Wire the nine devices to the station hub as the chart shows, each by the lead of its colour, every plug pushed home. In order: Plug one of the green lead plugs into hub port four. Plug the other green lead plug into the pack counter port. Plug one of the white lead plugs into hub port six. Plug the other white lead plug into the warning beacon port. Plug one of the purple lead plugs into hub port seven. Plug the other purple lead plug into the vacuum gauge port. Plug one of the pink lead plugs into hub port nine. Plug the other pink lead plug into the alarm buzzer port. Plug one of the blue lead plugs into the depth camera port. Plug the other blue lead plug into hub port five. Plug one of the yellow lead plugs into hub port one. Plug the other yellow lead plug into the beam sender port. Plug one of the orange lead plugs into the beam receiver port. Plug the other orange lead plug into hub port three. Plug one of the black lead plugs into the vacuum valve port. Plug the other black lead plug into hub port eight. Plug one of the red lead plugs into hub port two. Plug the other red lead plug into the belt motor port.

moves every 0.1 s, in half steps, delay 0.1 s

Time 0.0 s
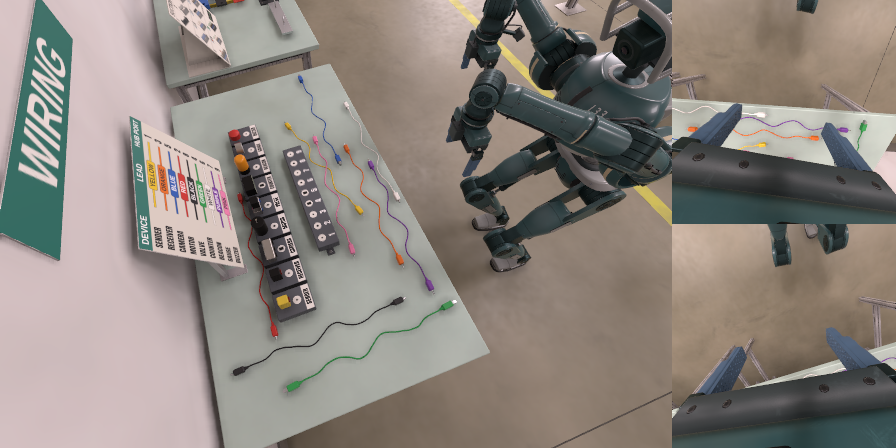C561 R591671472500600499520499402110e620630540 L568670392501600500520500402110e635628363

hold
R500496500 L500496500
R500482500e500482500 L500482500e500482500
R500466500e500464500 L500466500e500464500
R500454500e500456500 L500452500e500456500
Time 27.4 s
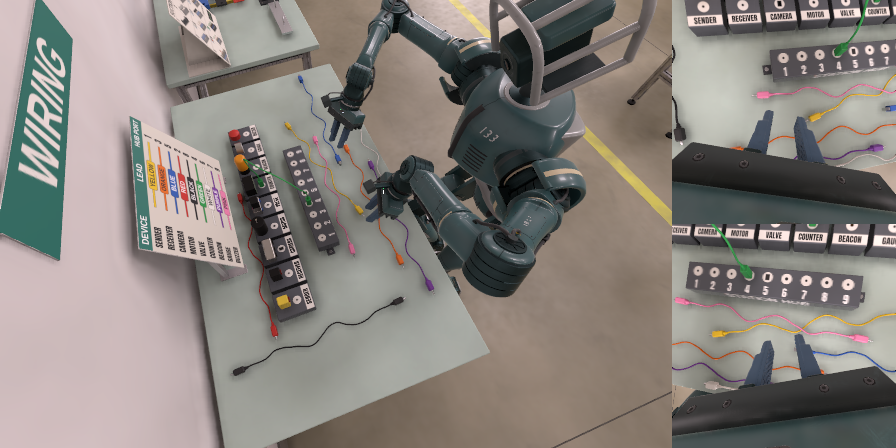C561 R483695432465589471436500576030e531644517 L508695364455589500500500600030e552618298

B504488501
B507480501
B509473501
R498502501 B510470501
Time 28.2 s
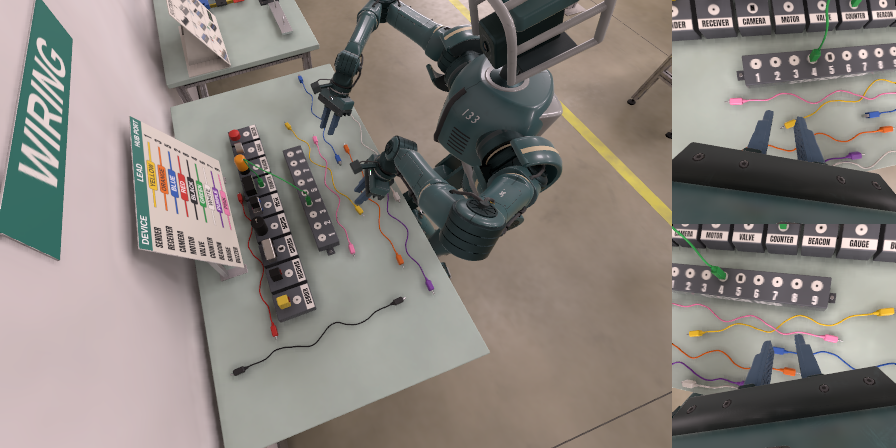C561 R473695450465589471435500576030e521644535 L499695382455589499499500600030e543618316

hold
hold
hold
hold
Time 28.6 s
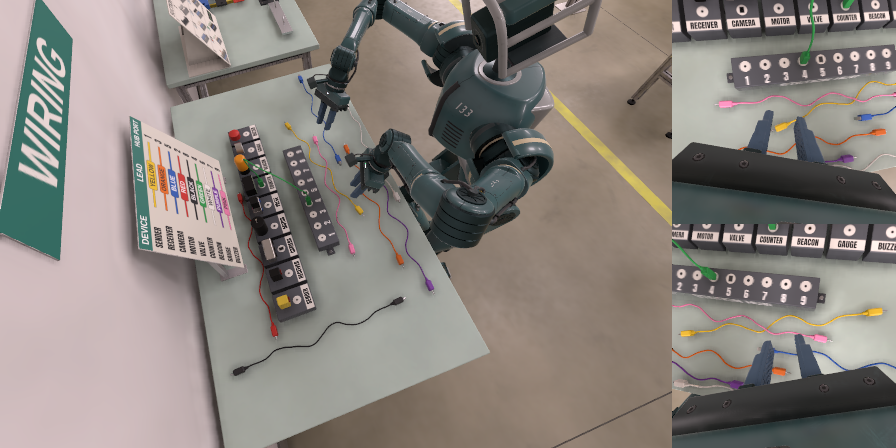C561 R472695452465589471435500576030e520644537 L498695383455589500499500600030e542618317

hold
hold
hold
R503502510505494496500 L507504502500506494500
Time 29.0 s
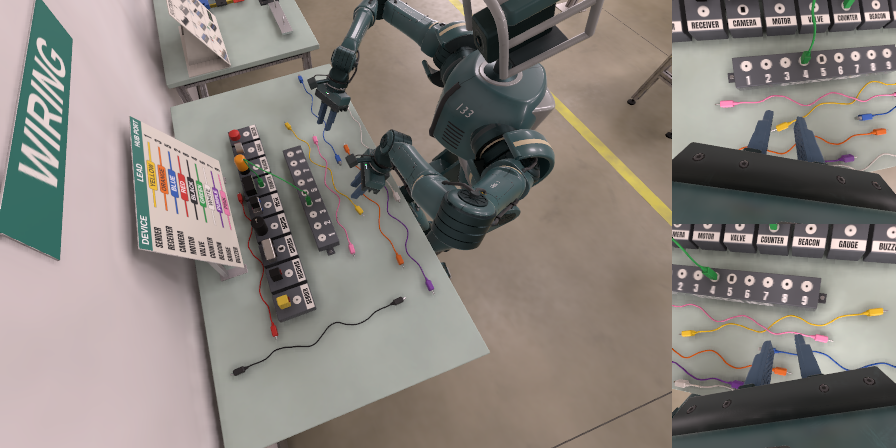C561 R472695452465589471435500576030e520644537 L498695383455589500499500600030e542618317

R507506523509486489500 L514508507500514487500
R508510535514480486500 L521510509497520481500
R511512541517478483500 L525512511498522479500
R513514544520474483500 L527514511496524474500
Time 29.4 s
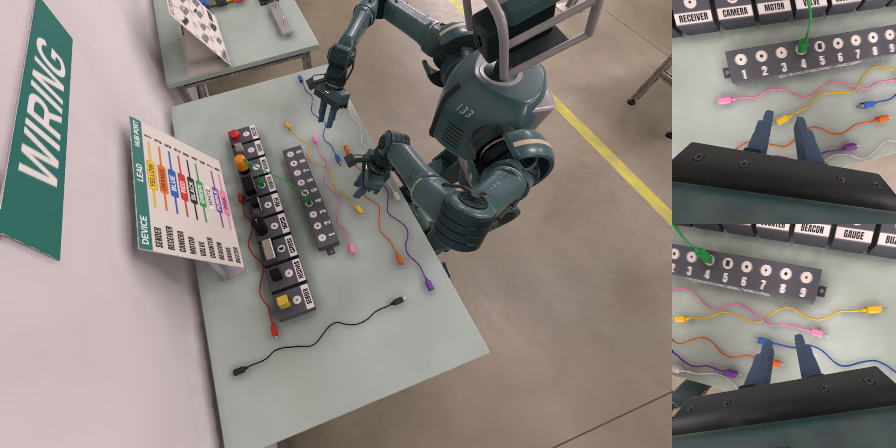C561 R474697457476594475427500568030e521644538 L501697385464593503510500599030e542619317

R513514547521474485500 L529516512495526473500
R513514547523474483500 L527516514495528475500
R513514547524472485500 L529516512492528475500
R513514544525472487500 L529514512491526477500
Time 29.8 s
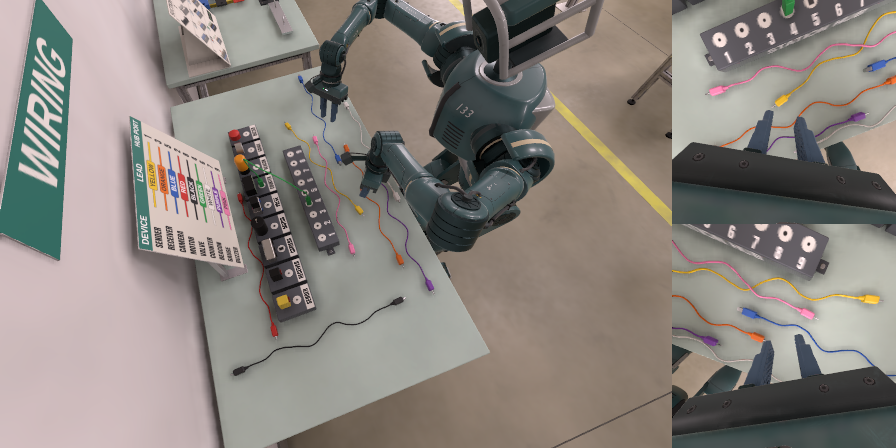C561 R477700467492599487415500552030e521644537 L507700388484599505530500595030e538621319

R513512547524474488500 L527514514491526477500
R513512547525474489500 L527516514489526478500
R513514547526474491500 L529516512488526476500
R513514544526474494500 L529514512486526478500
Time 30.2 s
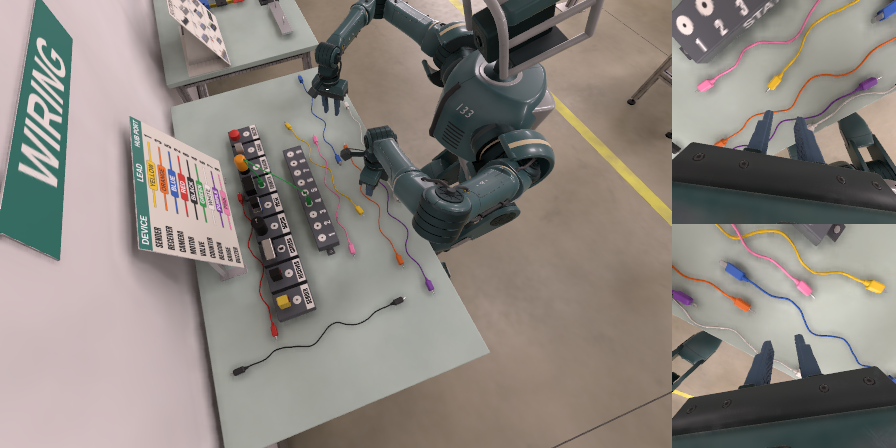C561 R480703477502600505406500534030e520644536 L513703391502600499549500587030e532623325

R513514544526474494500e497494497 L530514514485526479500
R515514545526474494500e499494498 L529514515485526479500
R515512545527472495500e500496500 L527516514483526480500
R515514545529472497500e503500503 L529516512485526482500
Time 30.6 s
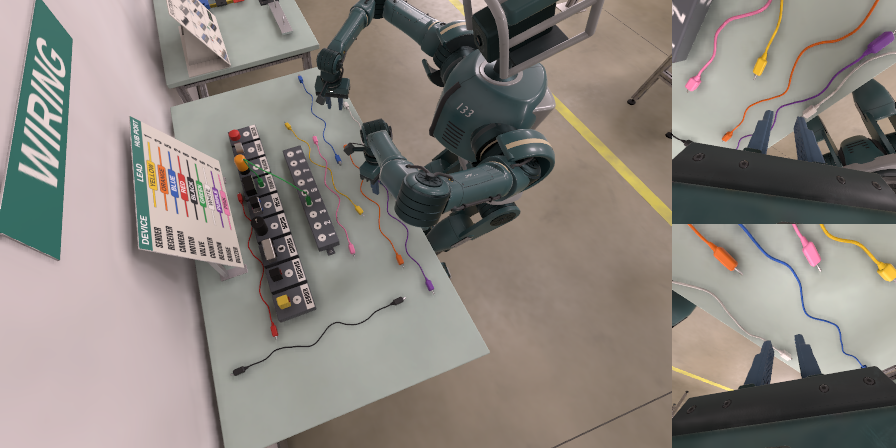C561 R484706488503596528401500512030e520643536 L520707394518597484567500574030e525624336

R515512545528474500500e503498500 L530516514483526483500
R515512545527474501500 L530514514480528483500e473508564
R512512545527474501500 L527514514479526484500e474506569
R513514547527474501500 L530516514480526486500
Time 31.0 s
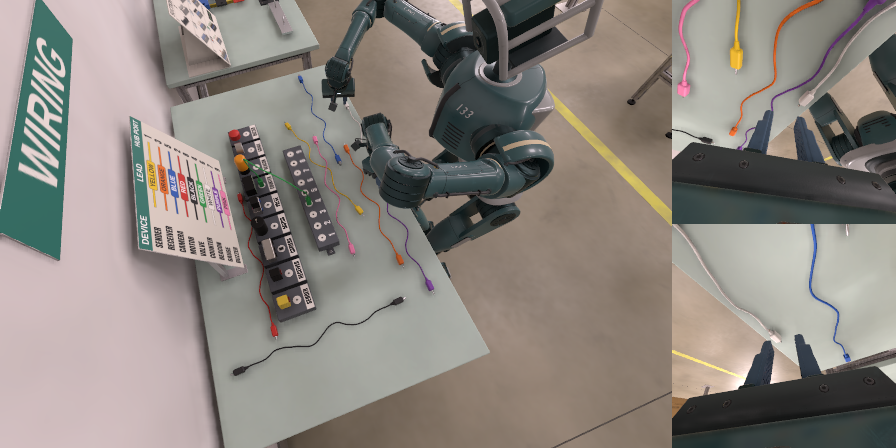C561 R486708497497590544400499494030e521643537 L526709396525592468579500561030e519627349

R515516545527474504500 L530516514480526486500
R516514544526474506500 L529514512478526487500
R515512542525474508500 L529514512478526490500
R511510535519478504500 L523512512482520491500
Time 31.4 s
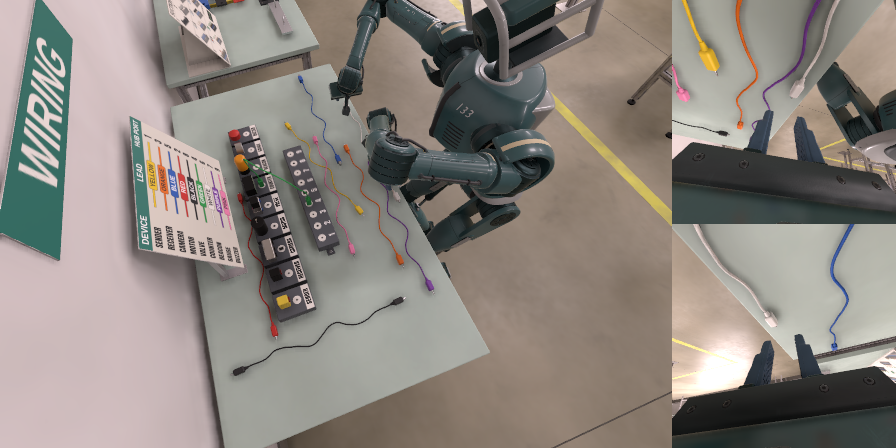C561 R490712508482577561404500472030e524645540 L533713399525581447591500542030e515631365

R509508526514484504500 L518510509486516493500
R503504513508492504500
R501502504 L503502500498502501500
L500500500
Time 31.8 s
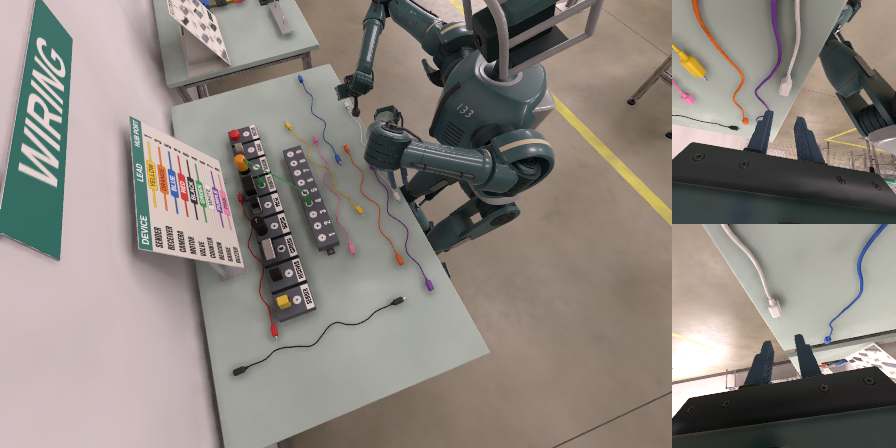C561 R491713511475572565406500465030e526646542 L535714401523577440593500536030e515633371

L500500500500500500500
R502502499 L498502501
R503514500 L497514500
R504528502 L496528498
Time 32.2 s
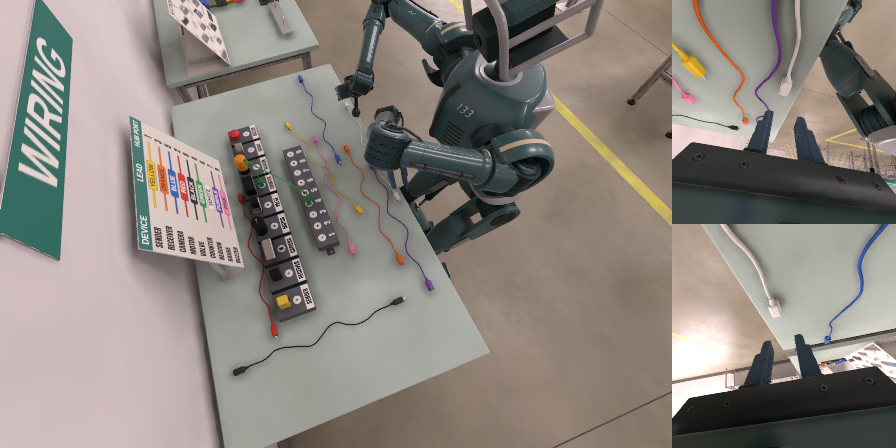C561 R491714511476572565406500465030e526646542 L535715401523577440593500536030e514633371

R504540502 L497538497
R506546500 L497542497500502500500
R503540500 L496538498
R500532500 L497530500
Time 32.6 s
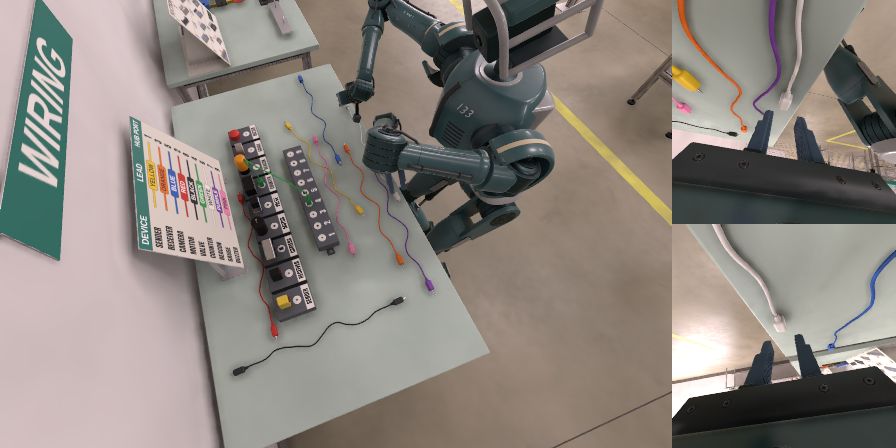C561 R492722512476572565406500465030e524650540 L534723400523576440594500535030e513639373

R500522500 L500522500
R502516499 L500514500
L500508500
R500502500
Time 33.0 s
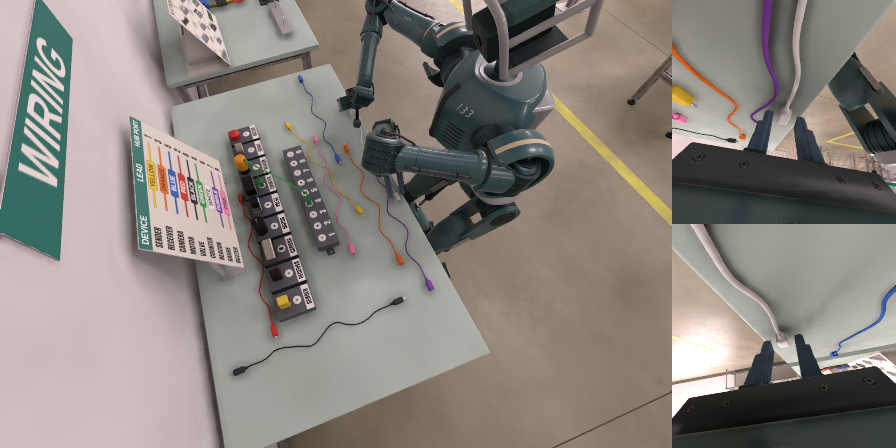C561 R492727512476572565406500465030e522652539 L534727400522576440594500535030e513641374

hold
R500500500500500500470 L500500500500500500470
hold
hold
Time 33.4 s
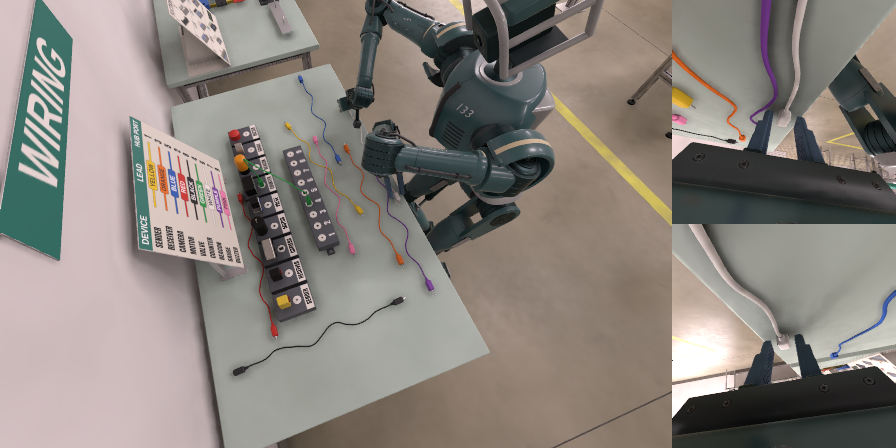C561 R492727512475572565406500465025e522652539 L534728400522577440594500535022e513641374

hold
hold
hold
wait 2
R497480497499502498500 L497480500501498502500
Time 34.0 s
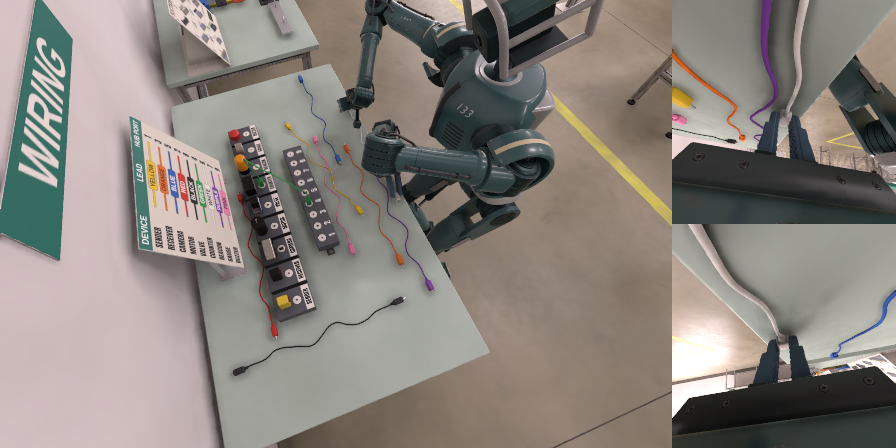C561 R492727512476572565406500465015e522652539 L534727400522576440594500535015e513641374

R494460492496504498500 L490460501504496502500
R488450479492510496500 L479452500508490504500
R479452468486516496500 L467454502514484504500
R470458455479522494500 L454460502519480507500
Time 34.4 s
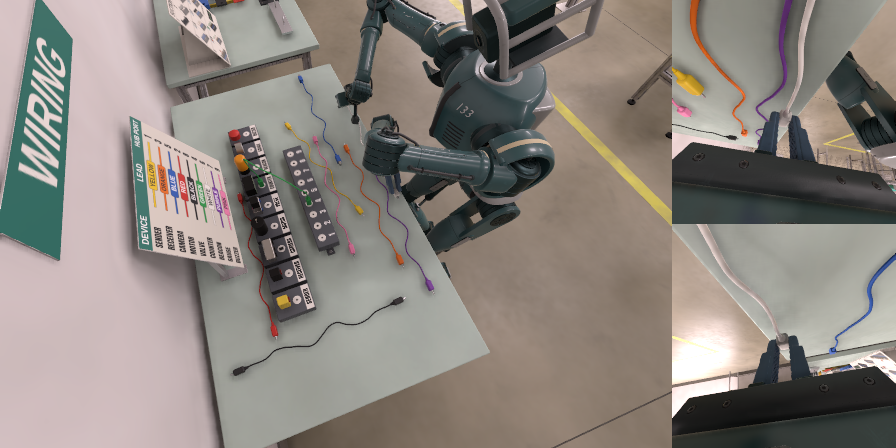C561 R490719508480576563405500470015e522648539 L531719400524580445592500540015e514635366

R466468447476526494500 L447470503520476512500
R462470443475526495500 L443474504522474513500
R462472443473526496500 L442474502523474515500
R466472445475526498500e479484476 L444474502521474516500
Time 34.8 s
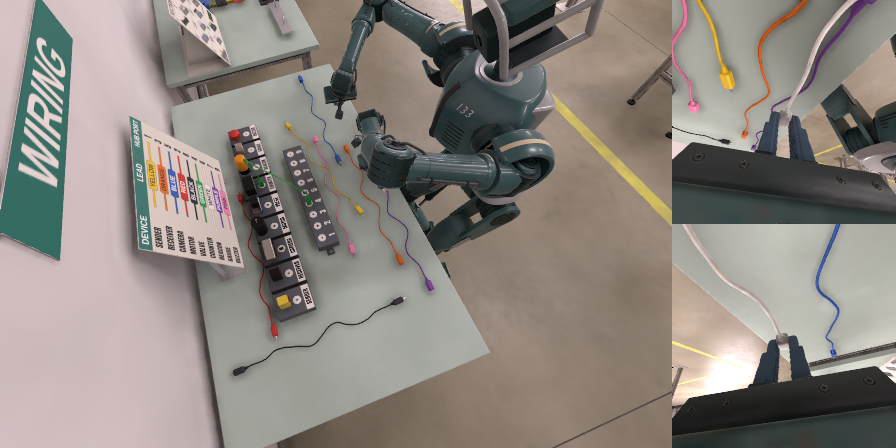C561 R483711497494586550401500488015e517645534 L519713401525589463583500556015e517630354

R465472443473526499500 L444474502520474517500
R463472444474526501500 L443476504520474517500e516482463
R465472446473526502500 L443476504518474519500
R469474451474526504500 L450478503517474520500
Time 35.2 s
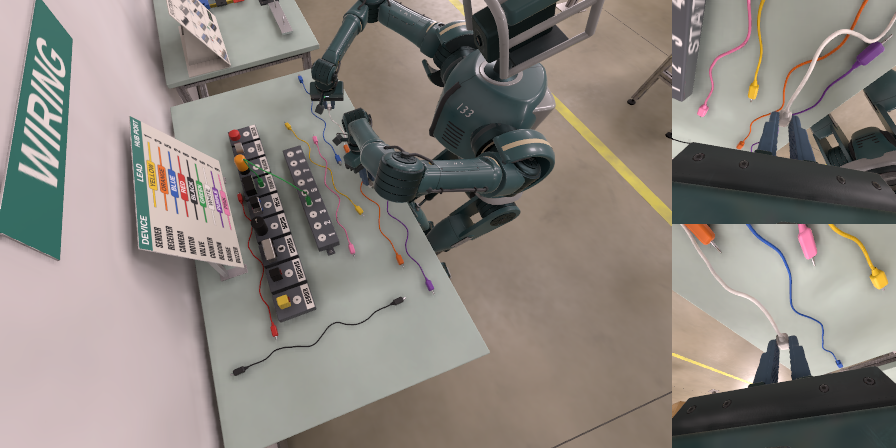C561 R474704483504595530401500511015e513642528 L506707402517597484568500573015e520627345

R471478456475526505500 L454478502518474521500
R476482463474526506500 L463482503517476520500
R481484469472526508500 L470486502515474521500
R484486475475526508500 L474488504514474522500
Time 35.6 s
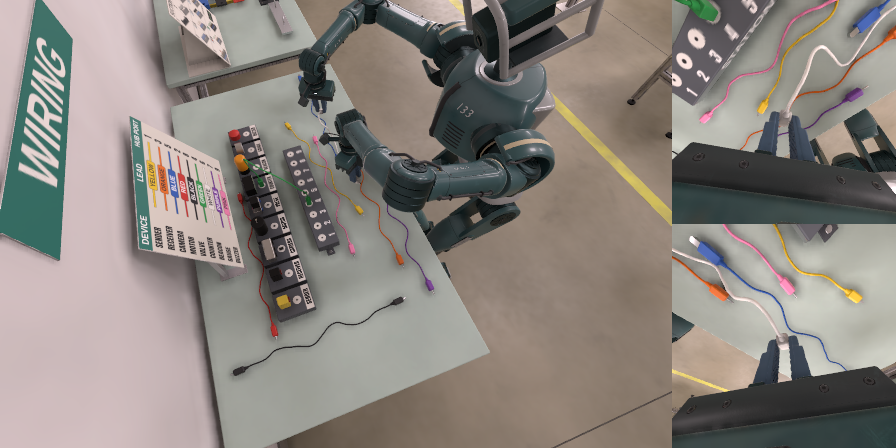C561 R469700476504599512404500528015e513643528 L498703402505600497555500584015e523624338

R483488477477526509500 L474488501512474524500
R485488476475526511500 L476488499512474524500
R487488475476526512500 L477488501511476522500
R485488476476526512500 L476490502509476523500
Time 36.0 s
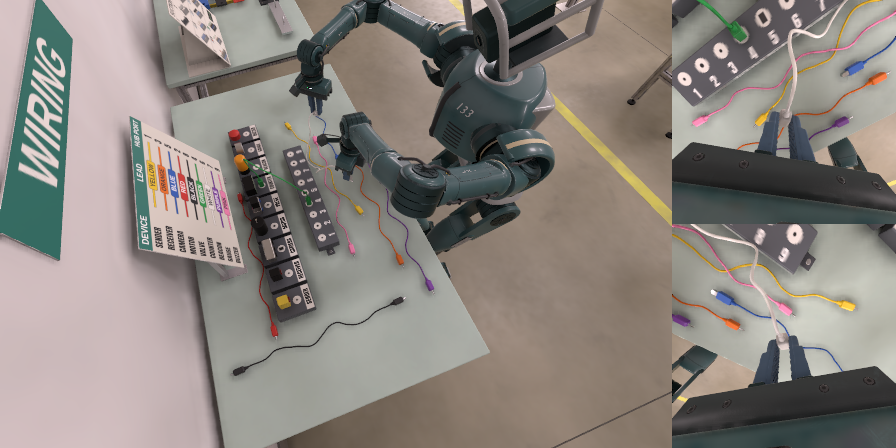C561 R466697470497600493411500546015e515644531 L492701402488599505537500593015e527621334

R485488476478526514500 L476490502508474525500
R485488476479526515500 L477488504506474526500
R487488475479526515500 L477488504506474526500e509474514
R485488476479526518500e514500514 L476490502504474526500
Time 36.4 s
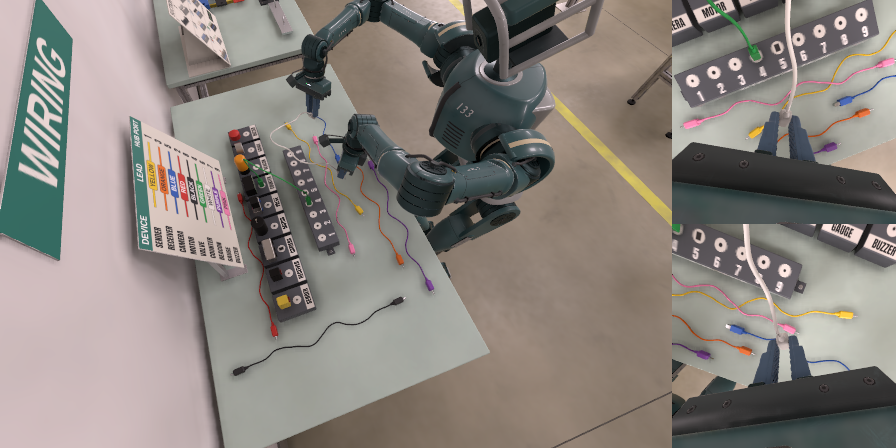C561 R462695465483596479422500563015e518645535 L487698403468594506519500598015e529617335

R485488476480526520500e513498512 L476490502504474526500
R487486475481526518500 L476488502501474526500
R485488473483526520500 L477488501501474526500
R484488475484524521500 L477490504499474527500
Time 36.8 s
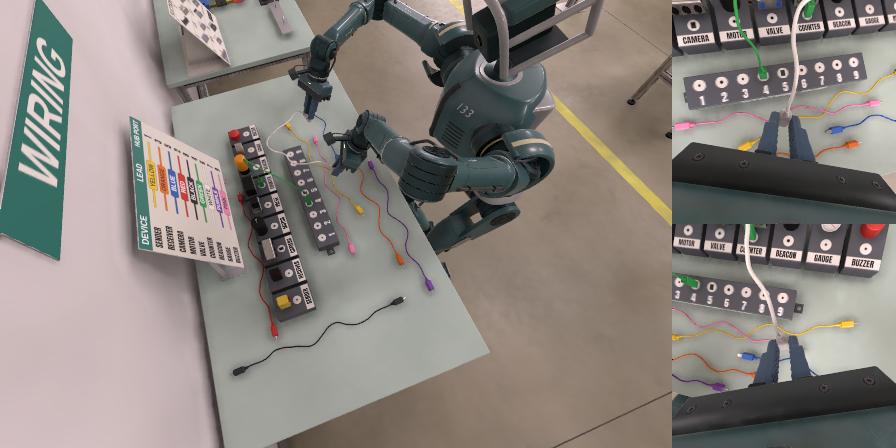C561 R459692459465589471437500577015e520645537 L482696403450586499499500600015e528613341

R487488475484524521500 L477490504498474525500
R487488475485526523500 L476488502496474527500
R484488475487526522500 L476490502495474525500
R478490474488524520500 L474492504495476522500
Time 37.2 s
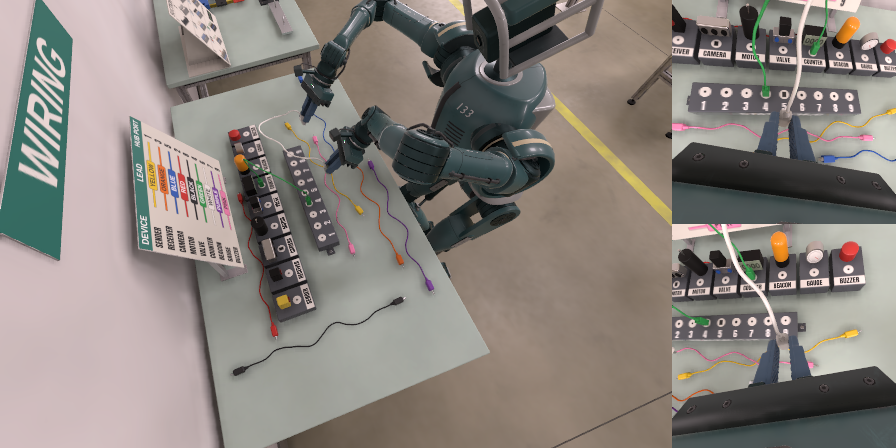C561 R455689454445578471453500588015e519647536 L477693404435575486480500598015e525612351

R465492472490520519500 L474494504496480519500
R444494468493514514500 L474496504496486514500e492502541
R426496465498508507500e460496453 L474500506496492508500
R412500464500504503500e457494442 L472504508498496504500
